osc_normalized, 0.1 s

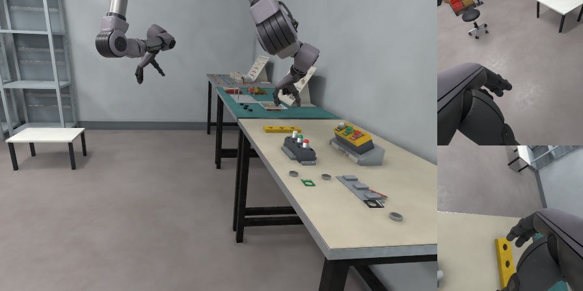R 347 -348 975, 34 -14 -93, 15 98 -9, 80, tips 15 0 124, 25 94 126, 5 94 125, -11 40 66, -27 38 59. L 251 345 1023, 40 -8 -92, 49 -82 28, 96, tips 15 12 123, 26 -105 124, 5 -106 125, -16 -106 122, -40 -102 103. Base. Camera -839 -770 1211, 79 51 -34, 55 -83 4

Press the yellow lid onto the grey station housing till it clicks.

[0.117, 0.071, -0.050, 0.080, -0.033, -0.139, -0.66, 0.000, 0.000, 0.000, 0.000, 0.000, 0.000, 0.000, 0.000, 0.000, 0.000, 0.000, 0.000, 0.000, 0.000, 0.000, 0.000, 0.000, 0.000, 0.000, 0.000, 0.000, -1.00, 0.000, 0.000, 0.000, 0.000, 0.000, 0.000, 0.000, 0.000, 0.000, 0.000, 0.000, 0.000, 0.000, 0.000, 0.000, 0.000, 0.000, 0.000]
